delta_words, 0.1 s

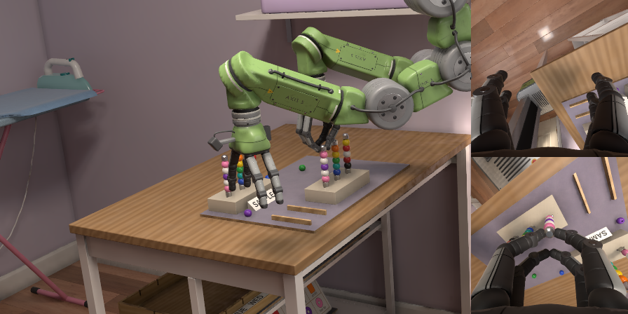R 157 528 1931, 0 100 1, -91 0 -42, 11, tips 18 -13 146, 18 14 146, -18 7 144, -18 -7 144. L -14 519 1580, 1 100 0, -43 0 90, 126, tips 18 74 147, 18 -74 147, -18 -74 147, -18 74 147. Base. Camera 676, -3 27 96, 99 11 0

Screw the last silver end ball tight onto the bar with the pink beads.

R right 10 away 1 cw 28 close 11t500506497i502491497m500498499r500502499 L right 0 tipaway 0 B500500500
